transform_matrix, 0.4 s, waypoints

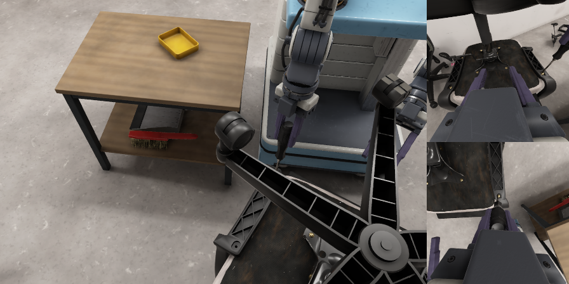R 654 -252 661, 13 -2 -99, -56 -82 -6, 27. L 679 -38 650, 79 -45 -42, -49 -87 0, 50. Camera 1136 -346 1288, -58 -9 -81, -14 99 -1
right matrix: 0.815 -0.564 0.130 0.654 -0.567 -0.824 -0.022 -0.252 0.119 -0.056 -0.991 0.661; gripper: 0.027
left matrix: 0.361 -0.491 0.793 0.679 -0.205 -0.871 -0.446 -0.038 0.910 -0.001 -0.415 0.650; gripper: 0.050

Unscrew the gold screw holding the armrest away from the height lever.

right matrix: 0.812 -0.569 0.130 0.649 -0.572 -0.820 -0.022 -0.258 0.119 -0.057 -0.991 0.659; gripper: 0.000
left matrix: 0.361 -0.491 0.793 0.679 -0.205 -0.871 -0.446 -0.039 0.910 -0.001 -0.415 0.650
